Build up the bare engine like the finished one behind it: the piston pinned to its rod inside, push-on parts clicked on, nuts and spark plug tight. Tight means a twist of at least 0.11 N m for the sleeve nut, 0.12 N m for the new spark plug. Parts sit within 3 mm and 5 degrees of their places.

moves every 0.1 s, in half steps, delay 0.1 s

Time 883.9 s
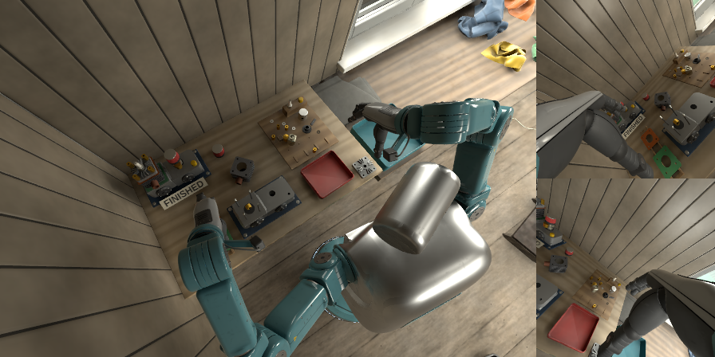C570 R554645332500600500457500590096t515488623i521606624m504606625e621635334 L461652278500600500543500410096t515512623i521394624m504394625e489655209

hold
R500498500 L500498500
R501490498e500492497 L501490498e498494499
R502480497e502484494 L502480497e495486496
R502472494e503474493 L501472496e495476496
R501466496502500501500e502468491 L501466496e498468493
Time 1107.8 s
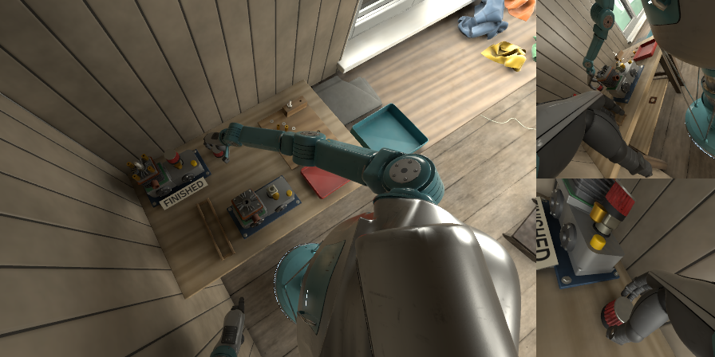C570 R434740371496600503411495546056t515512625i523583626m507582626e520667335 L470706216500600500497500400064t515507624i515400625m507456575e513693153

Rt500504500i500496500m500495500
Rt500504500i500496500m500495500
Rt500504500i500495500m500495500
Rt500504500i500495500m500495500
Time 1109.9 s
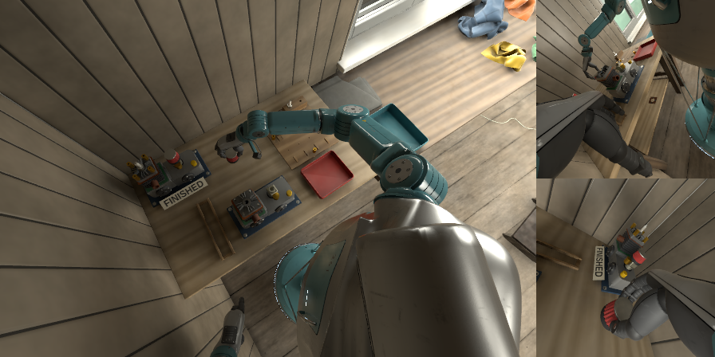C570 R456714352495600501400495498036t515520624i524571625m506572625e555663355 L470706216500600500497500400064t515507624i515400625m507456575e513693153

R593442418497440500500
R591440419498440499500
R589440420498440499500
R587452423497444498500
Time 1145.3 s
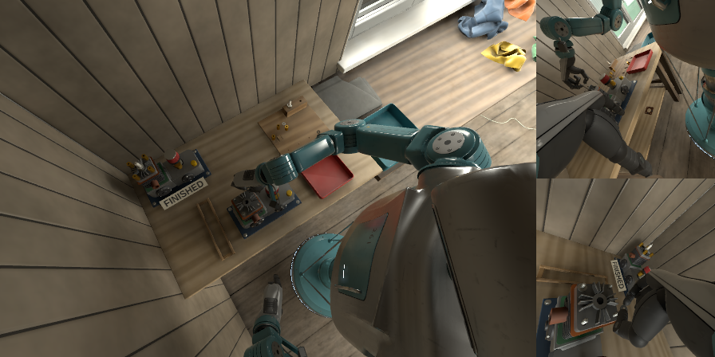C570 R473699314499600500402499522003t518533607i519558608m506544565e554674349 L495706233500600500496500400064t515507624i515400625m507456575e537693168

hold
R502502501500498500500
R502506501
R502508501
R502508501
R503510500
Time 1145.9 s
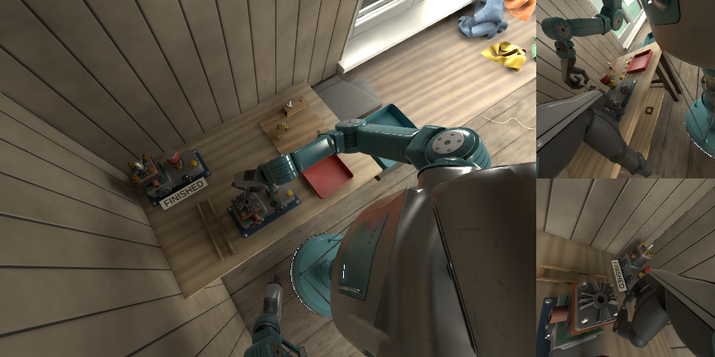C570 R473700314499600500402499521003t518533607i519558608m506544565e555675349 L495706233500600500496500400064t515507624i515400625m507456575e537693168

R503510500
R502510501
R500508500
R500508500
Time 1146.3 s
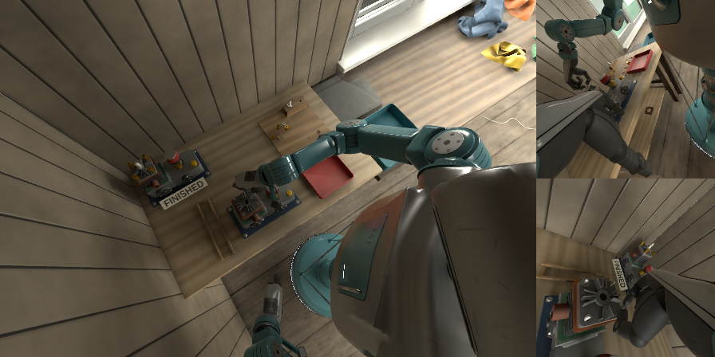C570 R474702314499600500402499521003t518533607i519558608m506544565e556675349 L495706233500600500496500400064t515507624i515400625m507456575e537693168

R500506500
R500506500
R500506500
hold
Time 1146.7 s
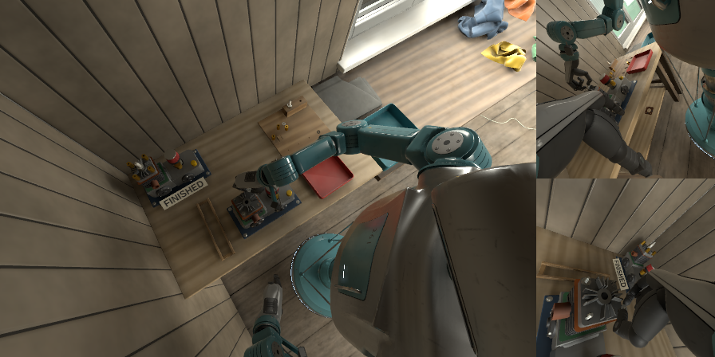C570 R474703314499600500402499521003t518533607i519558608m506544565e556676349 L495706233500600500496500400064t515507624i515400625m507456575e537693168

hold
R502502501t501503498
hold
hold
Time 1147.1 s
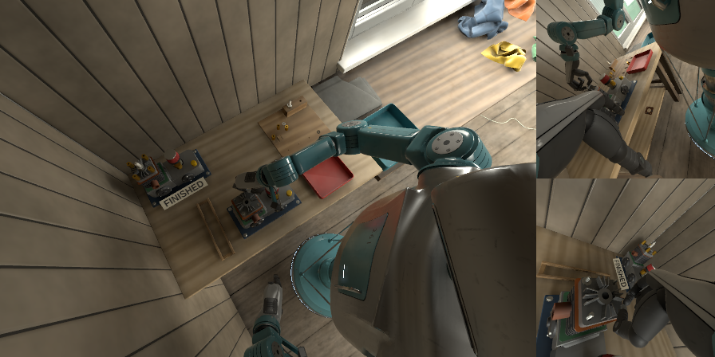C570 R474704314499600500402499521003t518533607i519558608m506544565e557676349 L495706233500600500496500400064t515507624i515400625m507456575e537693168

R500502500
hold
hold
R498500499
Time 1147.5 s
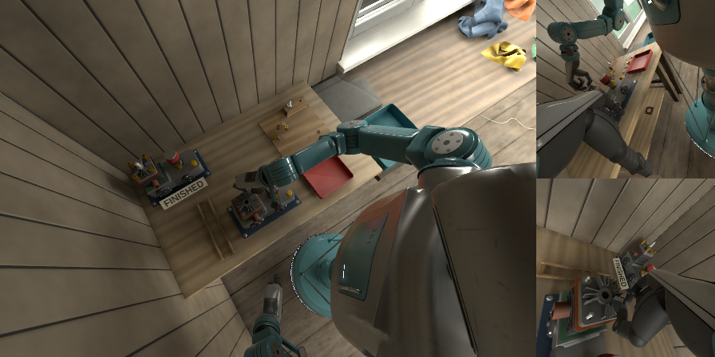C570 R474704314499600500402499521003t519533606i519559608m506544565e557676349 L495706233500600500496500400064t515507624i515400625m507456575e537693168

hold
Rt500502499
Rt500501499i500497498m500500501
Rm500500502
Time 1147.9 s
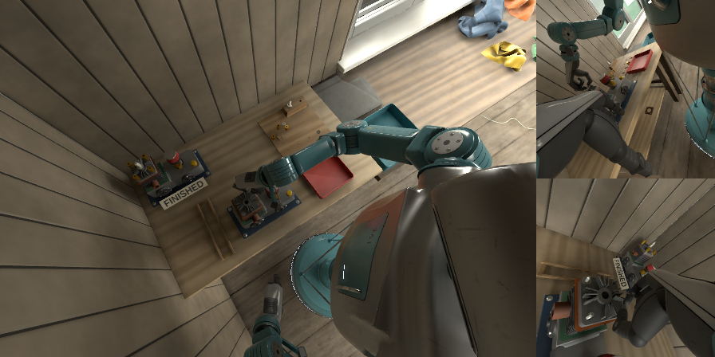C570 R474704314499600500402499521003t519533606i519559608m506544565e556676349 L495706233500600500496500400064t515507624i515400625m507456575e537693168

hold
Rm500500502
hold
R498502499
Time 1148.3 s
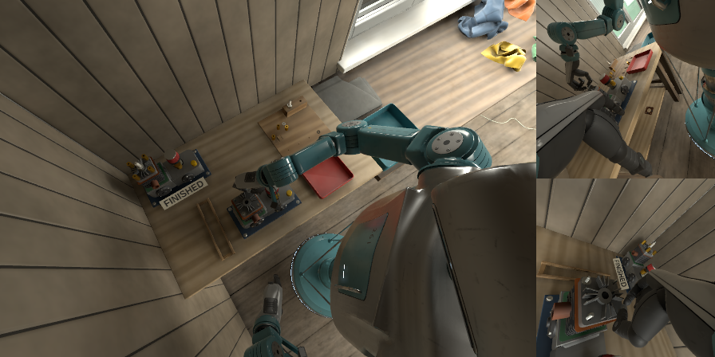C570 R474704314499600500402499521003t518533606i518559608m506544567e556676349 L495706233500600500496500400064t515507624i515400625m507456575e537693168

hold
hold
R500502500
hold
R500504500
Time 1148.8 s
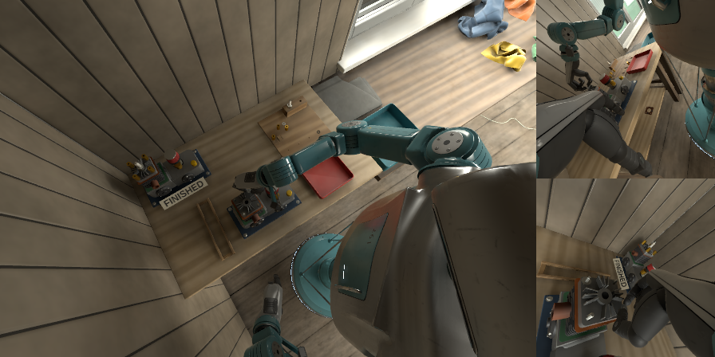C570 R474704314499600500402499521003t518533606i518559608m506544567e556676349 L495706233500600500496500400064t515507624i515400625m507456575e537693168

hold
R500500500t500502499i501496498m500500499
hold
hold
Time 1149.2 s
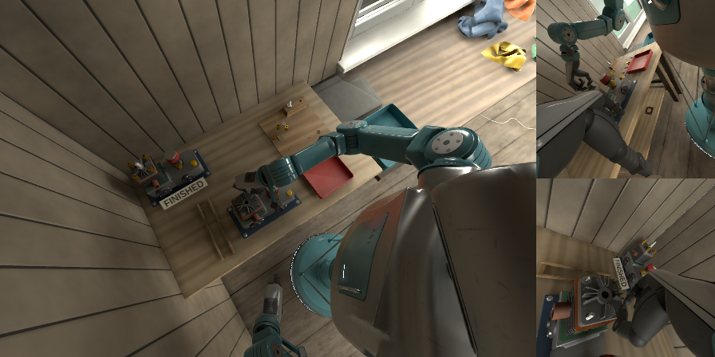C570 R474704314499600500402499521003t518533606i518559608m506544567e556676349 L495706233500600500496500400064t515507624i515400625m507456575e537693168

hold
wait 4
R500502500
hold
hold
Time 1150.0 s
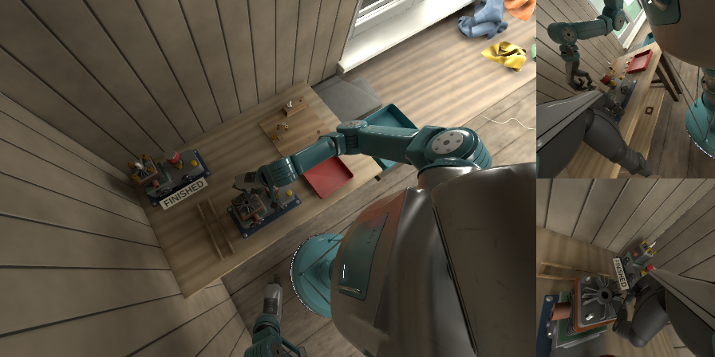C570 R474704314499600500402499521003t518533606i519559608m506544566e556676349 L495706233500600500496500400064t515507624i515400625m507456575e537693168

Rm500500499
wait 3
Rt500501500i500498499
Rt500499500i500499500
Ri500501500
Rt500498500i500502500
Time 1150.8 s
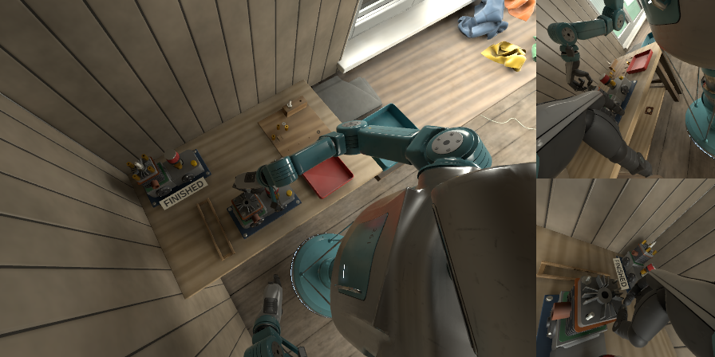C570 R474704314499600500402499521003t518533607i518558608m506544565e556676349 L495706233500600500496500400064t515507624i515400625m507456575e537693168

Rt500497500i500503500
Rt500496500i500504500
Rt500493502i499506500m500500503
Rt499494501m500500506
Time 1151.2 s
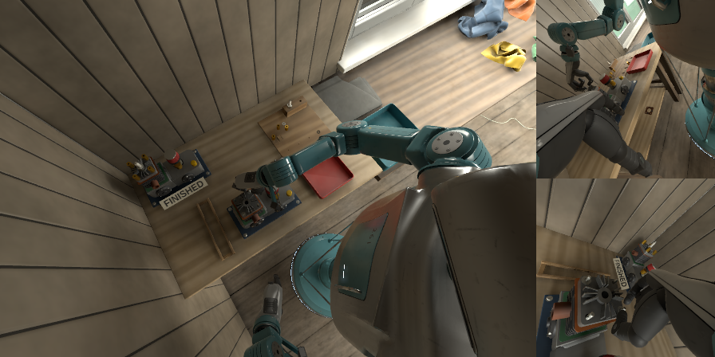C570 R474704314499600500402499521008t518530606i518561608m506544565e557676349 L495706233500600500496500400064t515507624i515400625m507456575e537693168

Rt499496500m500500506
Rt499501499m500500505
R500492500i500501500m500500503
R500476500t500503500
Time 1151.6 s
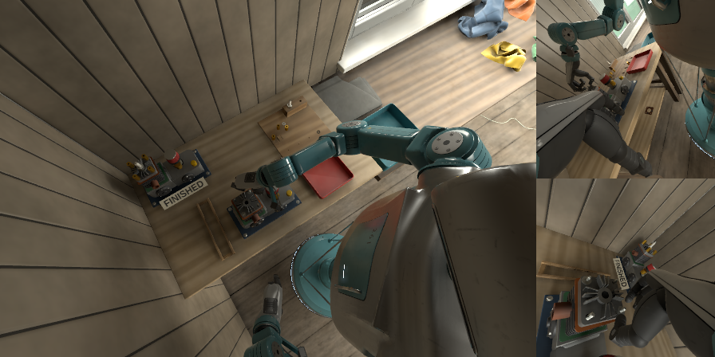C570 R474704314499600500402499521015t517525607i517566608m506544572e557676349 L495706233500600500496500400064t515507624i515400625m507456575e537693168

R505462517m500500501
R513460544
R523480570
R530514588m500500501
